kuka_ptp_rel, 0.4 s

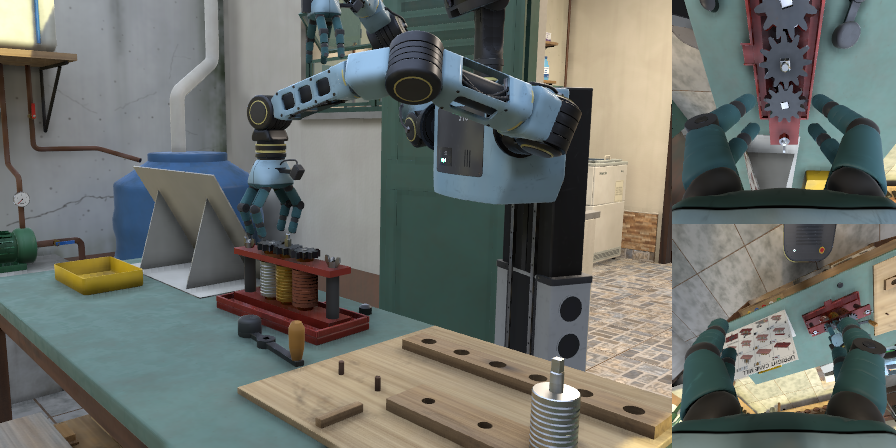R joints -9 147 49 83 -31 114 127, 349 -219 530, 0 0 -100, 0 100 0, 112, tips 19 -66 131, 19 66 131, -19 66 131, -19 -66 131. L joints 113 4 -120 69 -58 74 79, 526 5 172, 0 0 -100, 91 42 0, 57, tips 19 37 131, 19 -37 131, -19 -37 131, -19 37 131. Torso joints 741. Base. Camera 780 1183 363, -31 -94 -15, -95 31 0

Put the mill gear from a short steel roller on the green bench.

L: PTP_REL {A1 -0.05, A2 0.06, A3 -0.02, A4 -0.02, A5 -0.03, A6 -0.01, A7 -0.07}
